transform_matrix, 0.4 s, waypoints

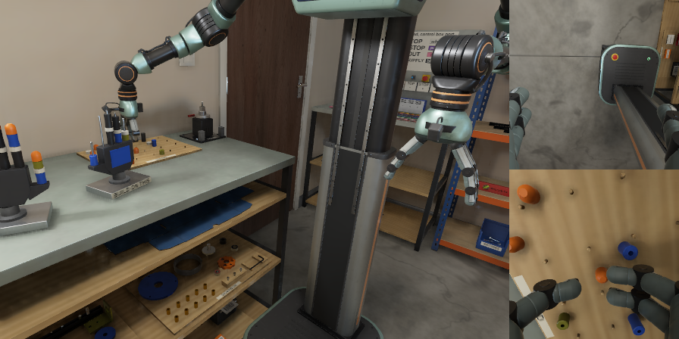R 303 -653 911, 0 -5 -100, -17 -98 5, 22, tips 0 -20 129, 12 19 131, -12 19 131. L 150 261 997, 0 0 -100, 0 -100 0, 126, tips 0 75 145, 12 -74 147, -12 -74 147. Base. Camera 796 380 1226, -70 -62 -36, -68 73 4
right matrix: 0.985 -0.173 -0.004 0.303 -0.173 -0.983 -0.054 -0.653 0.006 0.054 -0.999 0.911; gripper: 0.022; thumb: 0.000 -0.020 0.129; index: 0.012 0.019 0.131; middle: -0.012 0.019 0.131
left matrix: 1.000 0.000 -0.002 0.150 0.000 -1.000 0.001 0.261 -0.002 -0.001 -1.000 0.997; gripper: 0.126; thumb: 0.000 0.075 0.145; index: 0.012 -0.074 0.147; middle: -0.012 -0.074 0.147
base: 0.000 0.000 0.000

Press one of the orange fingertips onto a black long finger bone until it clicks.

right matrix: 0.984 -0.175 -0.004 0.285 -0.175 -0.983 -0.054 -0.663 0.006 0.054 -0.999 0.903; thumb: 0.000 -0.021 0.129
left matrix: 1.000 -0.001 -0.002 0.151 -0.001 -1.000 -0.002 0.262 -0.002 0.002 -1.000 0.997
base: 0.000 0.000 0.001
